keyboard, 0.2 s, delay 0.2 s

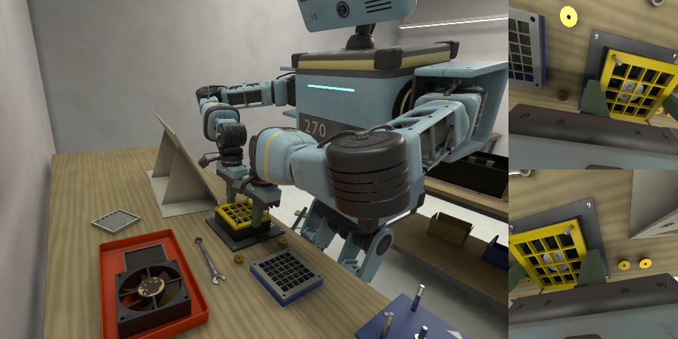R -43 371 722, 4 100 -3, -56 5 83, 0. L 35 371 609, -3 100 5, -57 -6 82, 0. Base. Camera 432, 3 34 94, 100 -8 0

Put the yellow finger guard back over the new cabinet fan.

R> f1
